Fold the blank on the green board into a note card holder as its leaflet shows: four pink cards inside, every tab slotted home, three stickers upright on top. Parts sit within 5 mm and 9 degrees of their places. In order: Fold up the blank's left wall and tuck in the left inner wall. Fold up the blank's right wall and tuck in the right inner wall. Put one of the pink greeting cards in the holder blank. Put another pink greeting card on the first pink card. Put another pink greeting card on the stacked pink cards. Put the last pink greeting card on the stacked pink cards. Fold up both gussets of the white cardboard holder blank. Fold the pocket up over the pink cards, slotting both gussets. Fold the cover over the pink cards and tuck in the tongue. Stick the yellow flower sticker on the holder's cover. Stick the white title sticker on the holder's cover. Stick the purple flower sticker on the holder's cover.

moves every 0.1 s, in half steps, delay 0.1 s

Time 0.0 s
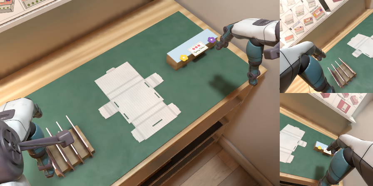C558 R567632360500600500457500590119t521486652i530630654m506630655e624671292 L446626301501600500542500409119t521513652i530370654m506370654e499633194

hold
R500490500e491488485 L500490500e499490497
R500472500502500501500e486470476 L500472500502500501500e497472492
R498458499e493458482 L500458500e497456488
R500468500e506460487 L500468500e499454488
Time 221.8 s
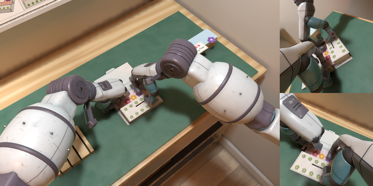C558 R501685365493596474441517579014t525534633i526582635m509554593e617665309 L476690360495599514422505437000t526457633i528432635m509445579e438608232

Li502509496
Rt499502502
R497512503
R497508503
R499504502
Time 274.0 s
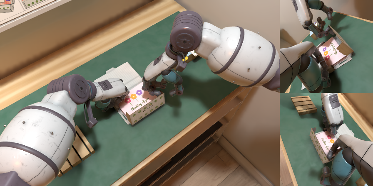C558 R521676360532592476410537524017t524532633i525584635m509554593e631647337 L477690361495599514422505438000t524457632i528432635m509445579e438608232

hold
hold
R501502503
hold
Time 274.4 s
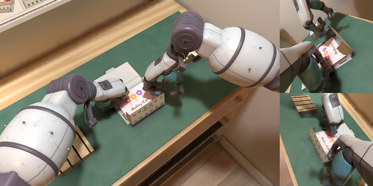C558 R521676360531592476410537524017t524532633i525584635m509554593e631647336 L477690361495599514422505438000t524457632i527432635m509445579e438608232

hold
hold
R495500498
R490496498
R489484500
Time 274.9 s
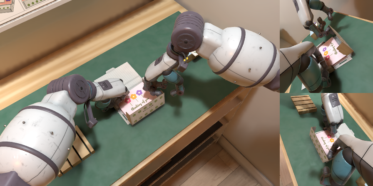C558 R521676360531592476410537525017t524532633i525584635m509554593e631647336 L477690361495599514422505438000t524457632i528432635m509445579e438608232

R490472502
R492466503
R496468505
R498480504
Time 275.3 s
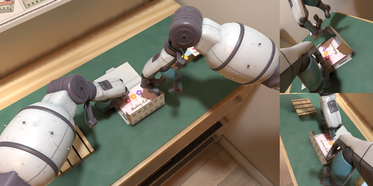C558 R519671360531592476410537525017t524532633i525584635m509554593e629646338 L477690361495599514422505438000t524457632i528432635m509445579e438608232

hold
hold
hold
R500502485507520514500
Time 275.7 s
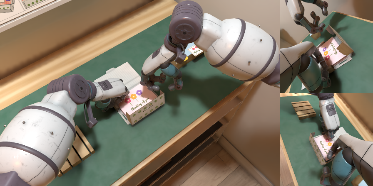C558 R519668361531592476410537524017t524532633i525584635m509554593e628645339 L477690361495599514422505438000t524457632i528432635m509445579e438608232

R501504468514540528500
R507508459520548535500e572558416
R505508463521548536500
R502512466523546537500
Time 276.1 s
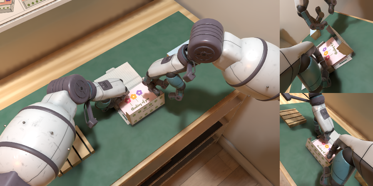C558 R519669355506598481416516552017t524532633i525584635m509554593e638653329 L477690361495599514422505438000t524457632i528432635m509445579e438608232

R501514468527542538500
R504516467529540539500
R506520468529538537500
R512526464529530533500
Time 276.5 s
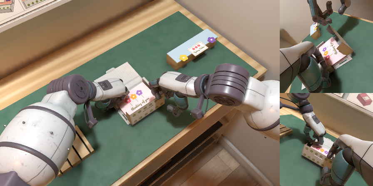C558 R518671349475597501436483575017t524532633i525584635m509554593e651664305 L477690361495599514422505438000t524457632i528432635m509445579e438608232

R519530462527522527500
R515532476521514518500
R504530491513506510500
R497528501508502506500
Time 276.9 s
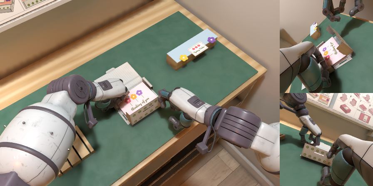C558 R520676344462590520452462579017t524532633i525584635m509554593e659670277 L477690360495599514422505438000t524457632i527432635m509445579e438608232

R498530505505502504500
R493522510505500504500
R486514516505500502500
R484510521504502502500
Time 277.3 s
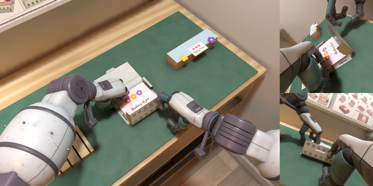C558 R519681345458587525454456577017t524532633i525584635m509554593e660671271 L477690361495599514422505438000t524457632i528432635m509445579e438608232

R483510523503502503500
R484512521505500504500
R486512522505500502500
R486512522505502502500
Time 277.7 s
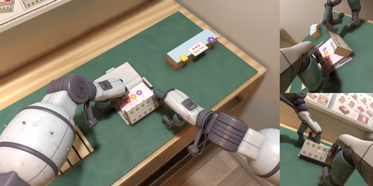C558 R515683350456586528455453576017t524532633i525584635m509554593e656672272 L477690361495599514422505438000t524457632i528432635m509445579e438608232

R484510521505502504500
R486510518
R488506517498500499500e490498522
R488506517497500497500
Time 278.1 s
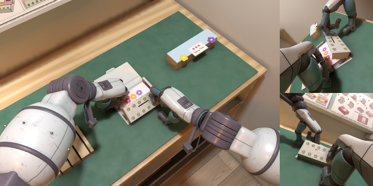C558 R512685354455584530457450575017t524532633i525584635m509554593e653673271 L477690361495599514422505438000t524457632i528432635m509445579e438608232

R488504517497500497500
R490506513496498498500
R491504511496498498500
R492502512
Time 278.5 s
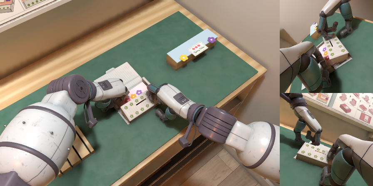C558 R510686357456585528456452576017t524532633i526584635m509554593e651672277 L477690361495599514422505438000t524457632i528432635m509445579e438608232

R492502512496500498500
R493502510i500501501
R492502508496500498500
R492502508497500497500i500502501
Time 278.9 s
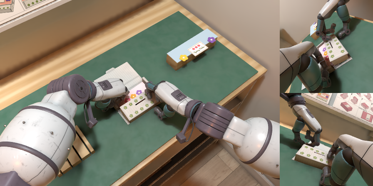C558 R509686359457586526455454577017t524532633i526584635m509554593e649672280 L477690361495599514422505438000t524457632i528432635m509445579e438608232

R494502508
R496502505498498499500
hold
R499502502
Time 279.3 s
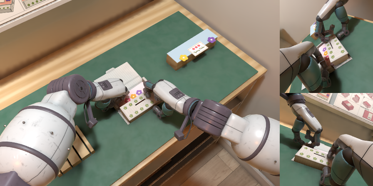C558 R508686360458587525454456577018t524532633i526585635m509554593e648672282 L477690361495599514422505438000t524457632i528432635m509445579e438608232

hold
Ri499500500
hold
R499502502497500497500
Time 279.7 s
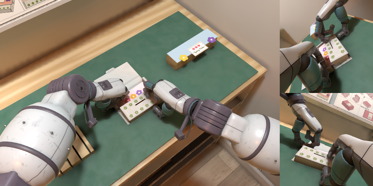C558 R508686360458587525454456577018t524532633i525585635m509554593e648672282 L477690361495599514422505438000t524457632i528432635m509445579e438608232

R499504502493500495500
R498504504490498493500
R499506502488496492500
R499504502491498491500
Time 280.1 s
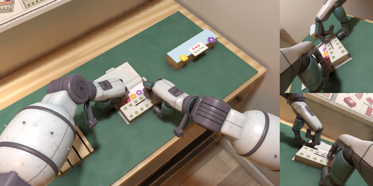C558 R508686360461590520452462579018t524532633i525585635m509554593e647671285 L477690361495599514422505438000t524457632i528432635m509445579e438608232

R497506501492498492500i500499501
R497508501493498495500
Lt503486494
hold
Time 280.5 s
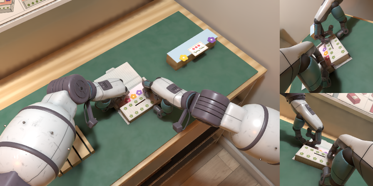C558 R508686360464592515449467580018t524532633i525585635m509554593e647670290 L477690361495599514422505438000t524457632i528432635m509445579e438608232

hold
R497510501495500498500
R497510501493500495500
R497512501493498495500
R497514501493498495500
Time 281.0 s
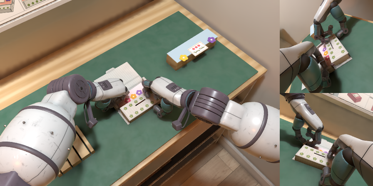C558 R508686360466593513449470580018t524532633i525584635m509554593e646670291 L477689361495599514422505438000t524457633i527432635m509445579e438608232

hold
hold
R497510501487494490500i499500503e499488541
R498506504477486483500t500499500i499501503e492476573
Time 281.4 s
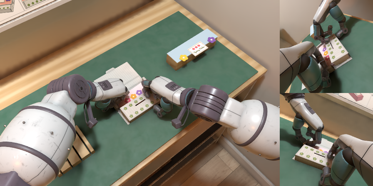C558 R508686359467594511447473580018t524532633i525585634m509554593e646670293 L477689361495599514422505438000t524457633i527432635m509445579e438608232

R497502507474484480500
R498500505472484479500i499503503
R498498505472484479500
R499496506476480481500
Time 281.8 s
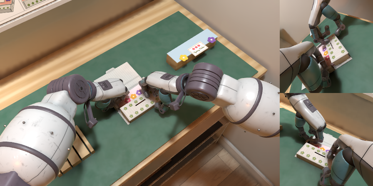C558 R509685360481598491436495577018t524531633i526584635m509554593e643664308 L477689360495599514422505438000t524457633i527432635m509445579e438608232

R500498509484468486500i499504502
R503502512494454493500i499504501
R505504513498448499500i499504501
R504504515498448499500i499505501
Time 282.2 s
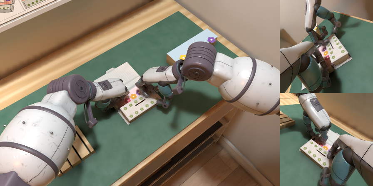C558 R510684361494598480418506557019t524531633i525585636m509554593e640658321 L476689361495599514422505438000t524457633i527432635m509445579e438608232

R502504516496448498500
R500504515496446498500t500499500
R499504513498448499500i499504501
R499506513500450500500t500498500i499504500
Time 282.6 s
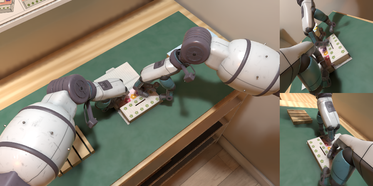C558 R511684363502598479402507521020t524530633i525587636m509554593e640650332 L476689361495599514422505438000t524457633i527432635m509445579e438608232

R499506513500450500500
R497504512498450499500i499504500
R496504514498450499500
R495504511499454502500
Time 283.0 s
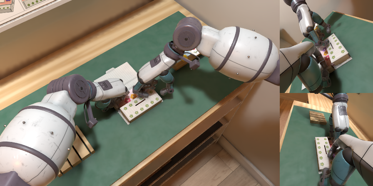C558 R511684366509598482402507484023t524529633i525589635m509554593e635644340 L476689361495599514422505438000t524457633i527432635m509445579e438608232

R499508508497474512500
R503512503492494523500i499501501
R506514501489504530500
R506514501488508532500i500499501
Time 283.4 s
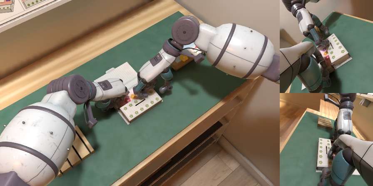C558 R511685367500598480405494469024t524529633i525591635m509554593e633643341 L476689361495599514422505438000t524457633i528432635m509445579e438608232

R504516500488508532500
R502516501491508529500i500498500
R502514501495506517500i500498500
R502510501498502505500i500498500
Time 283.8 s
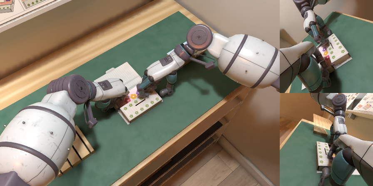C558 R510686366477594474408471475024t524529633i525590635m509554593e639650333 L476689361495599514422505438000t524457633i527432635m509445579e438608232

Ri500497500
Ri500496500
hold
R499506502498502504500i500496500
R499506502497502507500
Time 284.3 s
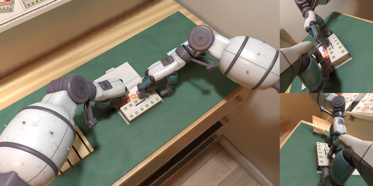C558 R510686366476593473408469475023t524529633i525590635m509554593e640650331 L476689361495599514422505438000t524457633i527432635m509445579e438608232

R499506502495502511500i500497500
R497504501495504511500
R497504501497502507500
hold
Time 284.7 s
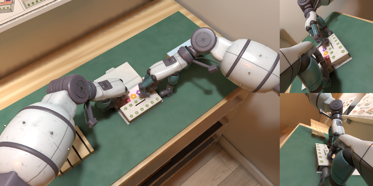C558 R510686367469590471410462478021t524529633i525586635m509554593e641653328 L476689361495599514422505438000t524457633i528432635m509445579e438608232

Ri500500499
Ri500501500
Ri500502500
hold
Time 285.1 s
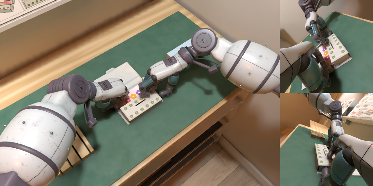C558 R510686367468590471411461478021t524529633i525586635m509554593e641653328 L476689361495599514422505438000t524457633i528432635m509445579e438608232

Ri499502500
R500504500
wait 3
R497502501
R495502502i499501501
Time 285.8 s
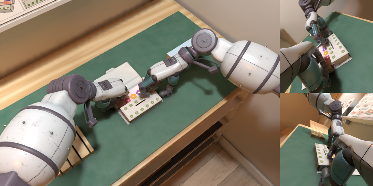C558 R510686366468590471411461478022t524529633i525588635m509554593e641653328 L476689361495599514422505438000t524457633i528432635m509445579e438608232

R495502502
R495502502
hold
hold
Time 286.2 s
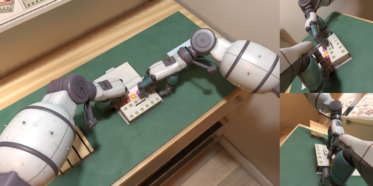C558 R509686367468590471411461478023t524528633i525589635m509554593e640653328 L476689361495599514422505438000t524457633i528432635m509445579e438608232

hold
Rt501500500
R497504501
R497504501501500498500
R497506501502500496500
R497508501503500493500i500500499
R497508501502498490500
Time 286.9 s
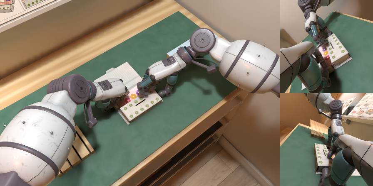C558 R509686367469591471410462477023t524528633i525589635m509554593e640653329 L476689361495599514422505438000t524457633i527432635m509445579e438608232

R497510501502498490500
R497512501503498488500t500500499i500499501
Rt500502499i500500501m500500499
Rt500504499i500498501m500500497
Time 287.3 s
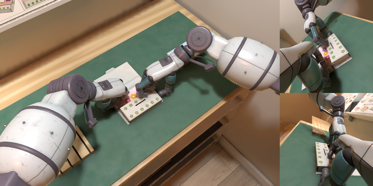C558 R509687367475593473408469475023t525528633i525588633m509554593e638651331 L476689361495599514422505438000t524457633i527432635m509445579e438608232

Rt500505499i500497501m500499496
Rt500503499i500498501m500499496
Rm500500496
R499508502498502505500
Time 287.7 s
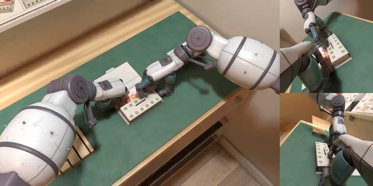C558 R509687367476593473408469475022t524529633i525589633m509554589e638651331 L476689361495599514422505438000t524457633i527432635m509445579e438608232

R502504501494504513500t500503500m500501497
R502502501492504518500
R501500503494504519500
R499500502497504512500t500502500i500498500m500500499
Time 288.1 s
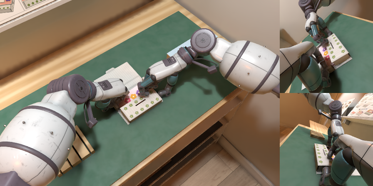C558 R509686367465589470412458478020t524531633i525587634m509555586e640653328 L476689361495599514422505438000t524457633i527432635m509445579e438608232

R499502502498502504500m500500498
R497502501m500500497
R497502501i500500501m500500499
Rt500501500m500500501
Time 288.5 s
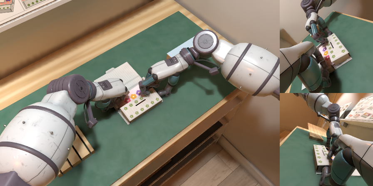C558 R509686367462587470413455480019t524531633i525586634m509555584e640654326 L476689361495599514422505438000t524457633i528432635m509445579e438608232

Ri500501501m500500502
R502502501502500496500t500499500m500500503
R504502502501498492500t500497500i499503500m500500506
Rt500495500i499503500m500500507
Rm500500506
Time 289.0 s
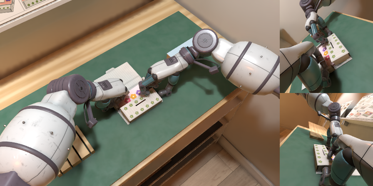C558 R509686367465589470412458479021t524530633i525588635m509554588e641654327 L476689361495599514422505438000t524457633i527432635m509445579e438608232

Ri500502501
hold
Ri500502501
R499502502
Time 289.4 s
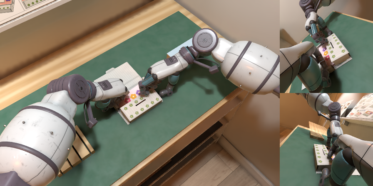C558 R510686367465589470412458479025t524527633i525590635m509555593e641653327 L476689361495599514422505438000t524457633i527432635m509445579e438608232

R498504504
R496504505
Ri499500500
hold
R499502502
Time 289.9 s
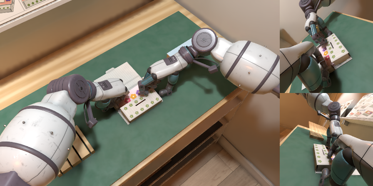C558 R509686368465589470412458479026t524527633i525591635m509555593e640653328 L476689361495599514422505438000t524457633i527432635m509445579e438608232

Ri500499500
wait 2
R499504502502500496500
R499504502503500493500
R498504504504498491500i500499500
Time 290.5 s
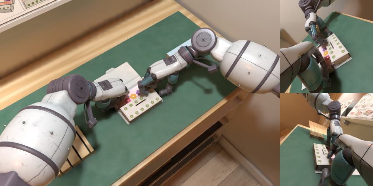C558 R509686368467590471411460478026t524527633i525590635m509555593e640653328 L476689361495599514422505438000t524457633i527432635m509445579e438608232

R498506504502498490500
R498508504502498490500
R499510502502498490500
R499510502502498490500
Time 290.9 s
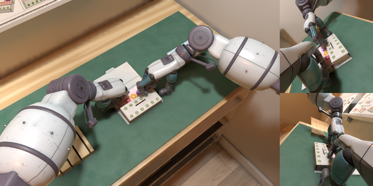C558 R509686368473592472409466476026t524527633i525590635m509555593e639651331 L476689361495599514422505438000t524457633i527432635m509445579e438608232

R499512502502498490500
Ri499498501
hold
Ri499498502
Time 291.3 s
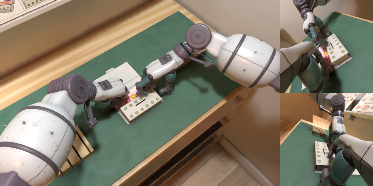C558 R509686368477594473408470474026t524527633i525590634m509555593e638650333 L477689361495599514422505438000t524457633i527432635m509445579e438608232

hold
R499512502
R502504501
R503492499500500496500i500498501
R505482498502500490500
R504472495505498483500
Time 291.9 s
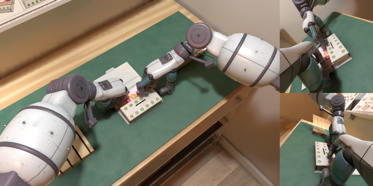C558 R510685368479594474407472474025t524527633i525589636m509555593e638649333 L477689361495599514422505438000t524457633i527432635m509445579e438608232

R505468493506496481500t500501500
R505468493507496479500i500499500
R505470493509494471500i500498499
R503468497509492465500t500503500i500496499m500500497
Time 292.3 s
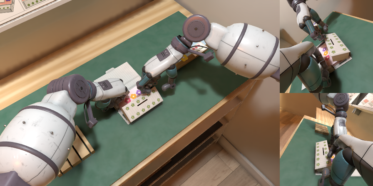C558 R512678367494598479405488471024t524528633i525588635m509555593e638645339 L477689361495599514422505438000t524457633i527432635m509445579e438608232

R502470496509492460500t500506499i501494498m500499496
R502472495507494459500t501506499i501494499
R504478491505512463500t501507498i501494498m500500496
R507484490505532465500t500498501i500502502m500501504
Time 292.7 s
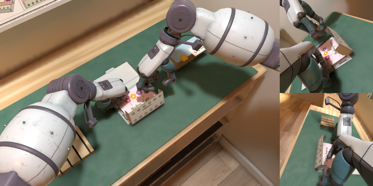C558 R514672366523596485407517468014t525533632i526581634m509554589e630636348 L476689361495599514422505438000t524457633i527432635m509445579e438608232

R509488489502542466500i499503502
R507488490500544471500t499497502i499504502
R505496489501540483500
R504504491505536493500t500501500i500501500
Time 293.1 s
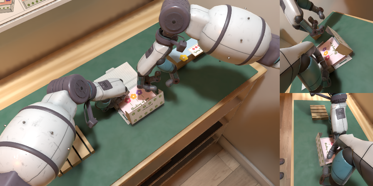C558 R517669363538590477408538497018t524531634i525584635m509555593e626634350 L477689361495599514422505438000t524457633i528432635m509445579e438608232

R506506492508534497500
R506506492507532499500
R502504495503520499500
hold
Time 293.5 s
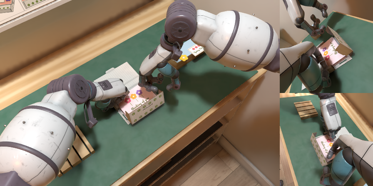C558 R518670361533590472411540522017t524532633i525584635m509555593e630636348 L477689361495599514422505438000t524457633i528432635m509445579e438608232

hold
hold
R501514503504500502500
R503526503505500502500
R504532502505500502500
